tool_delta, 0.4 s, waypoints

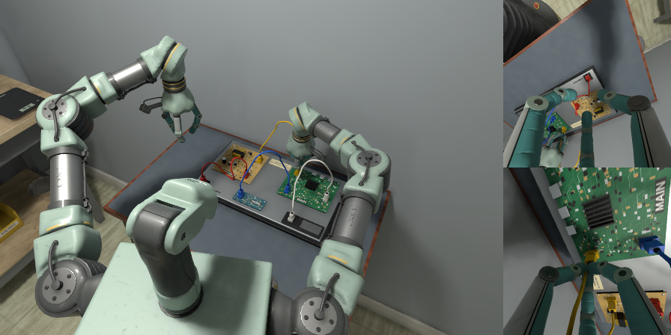R 173 809 839, 7 97 21, -97 11 -22, 0, tips 0 -9 145, 7 5 145, -3 3 143. L -196 617 765, 0 100 0, -88 0 47, 37, tips 0 26 147, 23 -13 146, -22 -13 146. Base. Camera 1744, 1 71 71, 100 -1 0

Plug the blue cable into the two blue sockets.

R504503513500500500506t500514492i481488486m514491489 L500500500500500500501t500500500i500500500m500500500 B500500500
